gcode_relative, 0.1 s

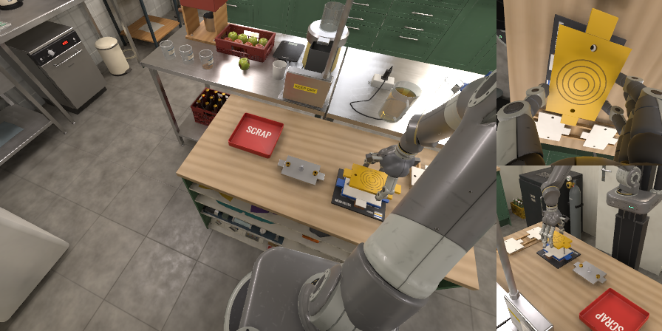R 545 -193 985, -1 -1 -100, 99 11 -1, 138, tips 0 -66 179, 30 70 178, 0 95 176, -30 55 178. Base. Camera 8 175 1729, 53 14 -83, 26 -97 0

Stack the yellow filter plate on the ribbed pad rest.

G91 G1 X-2.2 Y-6.6 Z3.4 A0.0 B0.0 C0.0 S123.8
